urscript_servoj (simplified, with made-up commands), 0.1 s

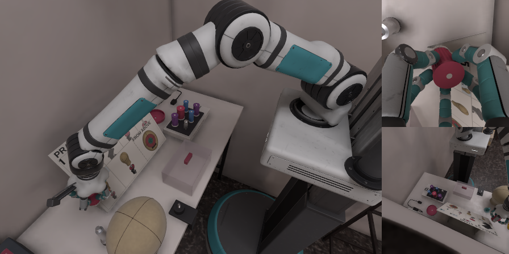R joints -43 58 72 -14 36 116, 612 460 160, 28 6 -96, 44 -89 7, 36, tips 0 -27 146, 27 -9 146, 16 23 146, -14 20 147, -23 -8 147. Torso joints 836. Base. Camera 204 607 772, 30 -65 -70, -90 -44 3
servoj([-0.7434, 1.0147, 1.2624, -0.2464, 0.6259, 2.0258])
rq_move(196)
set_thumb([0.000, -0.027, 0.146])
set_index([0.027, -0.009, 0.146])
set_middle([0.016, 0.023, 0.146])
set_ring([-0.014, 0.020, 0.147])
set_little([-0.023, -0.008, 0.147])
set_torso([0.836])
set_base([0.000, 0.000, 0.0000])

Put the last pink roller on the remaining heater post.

servoj([-0.6938, 0.9134, 1.4415, -0.2521, 0.5561, 2.0004])
rq_move(221)
set_thumb([0.000, -0.017, 0.142])
set_index([0.013, -0.004, 0.139])
set_middle([0.007, 0.010, 0.140])
set_ring([-0.005, 0.007, 0.139])
set_little([-0.009, -0.003, 0.139])
set_base([0.000, 0.000, 0.0001])
